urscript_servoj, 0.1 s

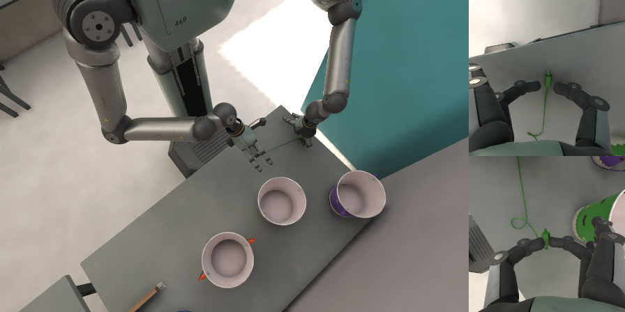R joints 6 23 -42 118 -45 -71 108, 417 -7 128, 41 27 -87, 90 -27 34, 4, tips 0 -12 129, 23 78 145, 0 10 131, -23 78 145. L joints 51 36 -84 82 -69 -26 -65, 458 216 13, -5 1 -100, 97 -25 -5, 18, tips 0 19 129, 23 -101 131, 0 -17 131, -23 -100 131. Torso joints 859. Base. Camera 648 -282 1029, -27 21 -94, 62 78 -1
servoj([0.1059, 0.3995, -0.7396, 2.0547, -0.7804, -1.2432, 1.8881]) # right
rq_move(247) # right
set_thumb([0.000, -0.012, 0.129]) # right
set_index([0.023, 0.078, 0.145]) # right
set_middle([0.000, 0.010, 0.131]) # right
set_ring([-0.023, 0.078, 0.145]) # right
servoj([0.8967, 0.6344, -1.4692, 1.4336, -1.2112, -0.4579, -1.1260]) # left
rq_move(219) # left
set_thumb([0.000, 0.019, 0.129]) # left
set_index([0.023, -0.101, 0.131]) # left
set_middle([0.000, -0.017, 0.131]) # left
set_ring([-0.023, -0.100, 0.131]) # left
set_torso([0.859])
set_base([0.000, 0.000, 0.0000])

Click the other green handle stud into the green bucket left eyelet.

rq_move(255) # right
set_thumb([0.000, 0.010, 0.111]) # right
set_middle([0.000, -0.023, 0.098]) # right
set_ring([-0.023, 0.077, 0.145]) # right
servoj([0.8911, 0.6278, -1.4728, 1.4195, -1.1989, -0.4593, -1.1363]) # left
rq_move(218) # left
set_index([0.023, -0.103, 0.128]) # left
set_ring([-0.023, -0.103, 0.128]) # left
set_base([0.000, 0.000, -0.0003])
